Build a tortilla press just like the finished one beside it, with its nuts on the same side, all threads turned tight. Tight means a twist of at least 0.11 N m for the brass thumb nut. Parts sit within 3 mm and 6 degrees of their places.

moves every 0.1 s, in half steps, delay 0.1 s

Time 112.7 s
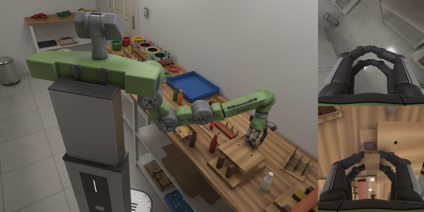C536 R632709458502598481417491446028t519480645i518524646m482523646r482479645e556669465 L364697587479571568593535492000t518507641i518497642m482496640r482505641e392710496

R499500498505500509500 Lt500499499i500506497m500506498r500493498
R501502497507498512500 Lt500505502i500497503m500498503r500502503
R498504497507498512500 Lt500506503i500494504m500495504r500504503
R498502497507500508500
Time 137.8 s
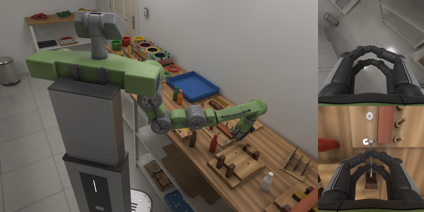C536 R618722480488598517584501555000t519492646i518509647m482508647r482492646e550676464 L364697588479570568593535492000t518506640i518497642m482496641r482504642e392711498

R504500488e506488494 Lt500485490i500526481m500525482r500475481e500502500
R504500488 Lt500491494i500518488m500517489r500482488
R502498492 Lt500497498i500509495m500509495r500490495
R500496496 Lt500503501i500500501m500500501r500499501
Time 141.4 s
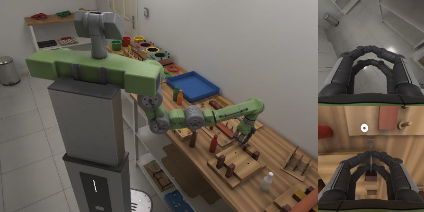C536 R621725474498600503584500555001t519492646i518509647m482508647r482491647e548679466 L364697588479571568593535492000t518506641i518497642m482495640r482504640e392711498

Lt500485490i500525482m500524484r500477484
Lt500491495i500517490m500516491r500484491
Ri500492497m500492497r500508497 Lt500498498i500508496m500508497r500492497
Lt500503502i500499502m500499502r500500502
Lt500506503i500494504m500495504r500505504
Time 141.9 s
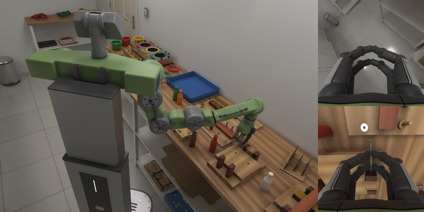C536 R621725474498600503584500555001t519492646i518509647m482508647r482491647e548679466 L364697587479571568593535492000t518509642i518497643m482494642r482506642e392711498

Lr500504502
Lt500490496i500513493m500513493r500487493
Lt500471482i500537470m500537471r500464471
Lt500461469i500547447m500546449r500454450
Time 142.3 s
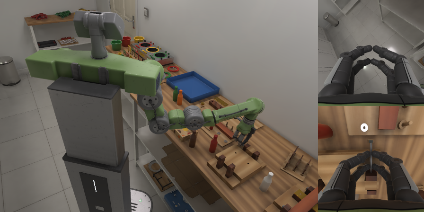C536 R621725474498600503584500555001t519492646i518509647m482509647r482491647e548679466 L364697587479571568593535492000t518508642i518498643m482495642r482505642e392711498

Lt500467474i500542456m500542457r500459458
Lt500474480i500537466m500536468r500465469
Lt500480486i500531475m500529477r500471478
Lt500486491i500524483m500523485r500478486
Lt500492495i500516490m500516491r500485492
R497498499499498498500 Lt500498498i500507496m500508497r500493497
R498498497496498498500 Lt500504502i500498502m500499502r500501503
R499498494 Lt500505502i500494503m500496503r500505503
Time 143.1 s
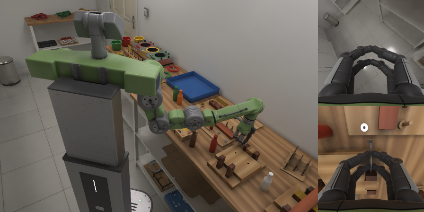C536 R621725474498600502583500555001t519492646i518509647m482508647r482491647e547679466 L364697587479571568593535492000t518509641i518497643m482494642r482505641e392711498

R500498493 Lt500504502i500494503
R502498492 Lt500490496i500513493m500513493r500487493
R502500492499500498500 Lt500472483i500537471m500536472r500464472
R502498492 Lt500461470i500547448m500546450r500454450
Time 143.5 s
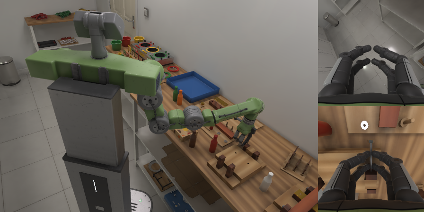C536 R622725473499600501583501555001t519492646i518509647m482509647r482491647e548679466 L364697588479571568593535492000t518509642i518497643m482495642r482506642e392711498

R500498493499500498500 Lt500468475i500542456m500542458r500458458
Lt500474481i500537466m500536468r500465469
Lt500480486i500531474m500529477r500471478
Lt500486491i500524482m500523484r500477485
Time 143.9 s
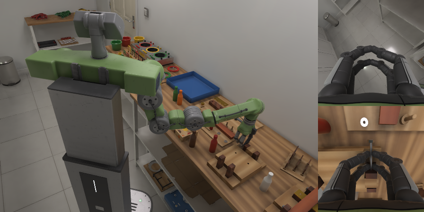C536 R623725472500600500583500555001t519492646i518509647m482509647r482491647e548679466 L364697588479571568593535492000t518507641i518497642m482495641r482505641e392711498

Lt500492495i500516490m500516491r500485492
Lt500499499i500508497m500508497r500493498
Lt500504502i500498502m500499502r500502502
Lt500506502i500494503m500496503r500505503
Rt500505498r500508496 Lt500505502
Lt500489495i500516491m500515491r500485491
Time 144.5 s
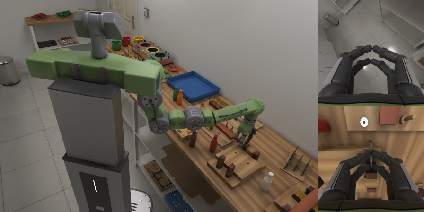C536 R623725472500600500583500555001t519492646i518509647m482509647r482491647e548679466 L364697588479571568593535492004t518513643i518493645m482492644r482509644e392711498

Lt500471482i500539468m500537469r500462470
Lt500461470i500547448m500546450r500454450
Lt500468476i500541458m500541460r500459460
Lt500474482i500536468m500535470r500465470
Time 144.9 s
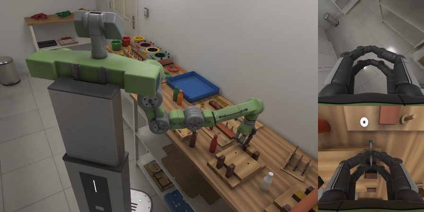C536 R623725472500600500583500555001t519492646i518509647m482509647r482491646e548679466 L364697587479571568593535492000t518507641i518497642m482495641r482505640e392711498

Lt500481487i500530476m500529478r500472479
Lt500486491i500523484m500522485r500478486
Rt500503499i500495498m500495498r500504498 Lt500493495i500515491m500515492r500485492
Rt500501500i500499500m500499500r500501500 Lt500499499i500506497m500507498r500494498
Rt500499500i500501500m500501500r500499500 Lt500505502i500497502m500498502r500502503
Rt500498500i500502500m500502500r500499500 Lt500506503i500494504m500496504r500505504
Rt500498500i500502500m500502500r500498500 Lt500504502m500497502
Rt500497500i500503500m500503500r500497500 Lt500486494i500518489m500519489r500481489
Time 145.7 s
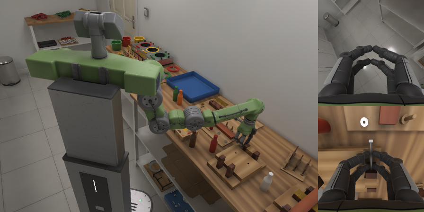C536 R623725472500600500583500555005t519490647i518511647m482510647r482489647e548679466 L364697587479571568593535492003t518513643i518494645m482491644r482508644e392711498

Rt500492500i500508500m500508500r500492500 Lt500469480i500540465m500541466r500459466
Rt500492500m500508500 Lt500463470i500546448m500546450r500453449
Rm500506499 Lt500470476i500540459m500541460r500458459
Lt500476482i500535469m500535470r500464469
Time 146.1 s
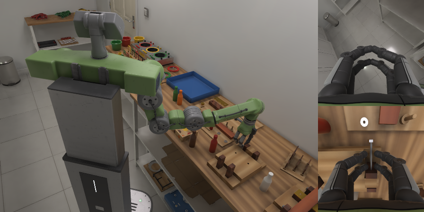C536 R623725472500600500583500555019t519482647i518517647m482517647r482483647e548679466 L364697587479571568593535492000t518506641i518498642m482496641r482504641e392711498

Lt500482487i500529477m500529478r500471477
Lt500488493i500522485m500521486r500478485
Ri500500499 Lt500494496i500514491m500514492r500485491
Lt500499500i500505498m500506498r500494498
Lt500505503i500496503m500497503r500503502
Lt500505503i500494504m500495503r500504503
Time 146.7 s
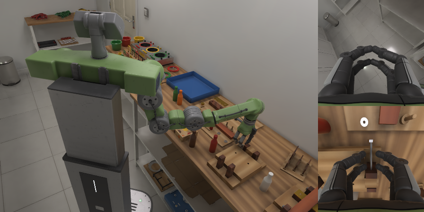C536 R623725472500600500583500555022t519481647i518519646m482519647r482481647e548679466 L364697587479571568593535492000t518510642i518497643m482494643r482506643e392711498

hold
Lt500485492i500521487m500521487r500478487
R497496499 Lt500468479i500542463m500542465r500458465
R497488499 Lt500463470i500545448m500546450r500454450
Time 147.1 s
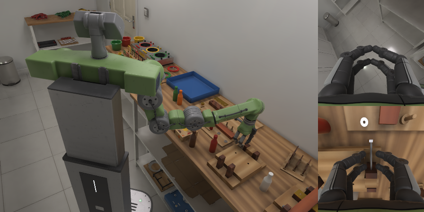C536 R623725472500600500583500555022t519481647i518519646m482519647r482481647e548679466 L364697587479571568593535492000t518507641i518498642m482495641r482504642e392711498

R497476499 Lt500469476i500540458m500542459r500459459
R497470499 Lt500476482i500535467m500536469r500464468
R497474499 Lt500482488i500530476m500529478r500470477
R499484498 Lt500488492i500523484m500522485r500478484
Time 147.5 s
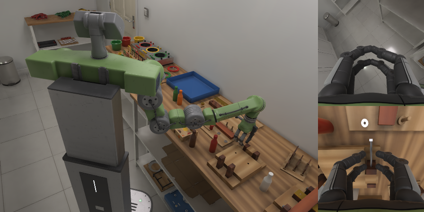C536 R623720472500600500583500555022t519481647i518519646m482519647r482481647e548676466 L364697587479571568593535492000t518506640i518497642m482496641r482504641e392711498

Lt500494496i500515491m500515491r500485491
R496498498 Lt500499500i500506497m500507497r500493497
Lt500505502i500497502m500498502r500502502
Lt500506503i500494503m500495503r500504503
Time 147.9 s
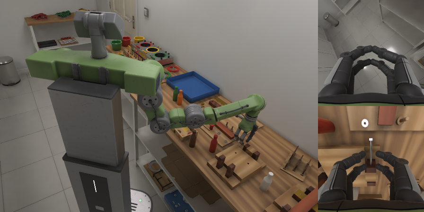C536 R623720472500600500583500555022t519481647i518519646m482519647r482481647e548676466 L364697587479571568593535492000t518509641i518496643m482494642r482506642e392711498

Li500495503
Rt500491502i500509502m500509502r500491502 Lt500501502i500498502
Rt500465503i500535503m500534503r500465503 Lt500498501i500502500m500501501r500499500
Rt500438494i500563494m500563494r500437494 Lt500496500i500503499m500503500r500498500
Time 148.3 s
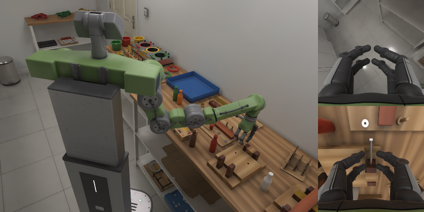C536 R622720472500600500583500555044t519469649i518529649m482529649r482471649e548676466 L364697587479571568593535492004t518513644i518493646m482490644r482509644e392711498

Rt500434481i500571481m500571481r500429481 Lt500496500i500504499m500504500r500497500
Rt500452477i500553478m500553478r500448478 Lm500504500r500497500
Rt500477485 Lt500498501i500503500r500497500
Rt500490492 Lm500503500r500497500
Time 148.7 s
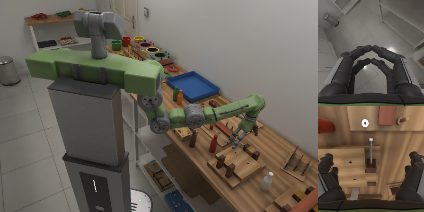C536 R623720472500600500583500555126t519407634i518601630m482601630r482400630e548676466 L364697587479571568593535492000t518509645i518495646m482493645r482507645e392711498

Rt500491493i500503498 Lt500498500
Rt500493493 Lm500503499r500497499
Rt500499498 Lt500491496i500513493m500513493r500486493
Ri500499501m500499501r500501501 Lt500498500i500503499m500504499r500496499
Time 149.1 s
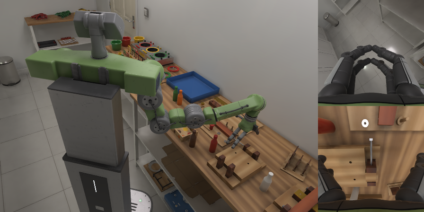C536 R623720472500600500583500555126t519399627i518603628m482602629r482399630e548676466 L364697587479571568593535492000t518508645i518496646m482494645r482506645e392711498

R501494497500488500500t500506504i500494504m500494504r500506504 Lm500502499r500498499
R502488496497468499500
R505486497497450499500t500505504
R507488496499440498500t499500500i500499500m500499500r500499499 Lr500497499
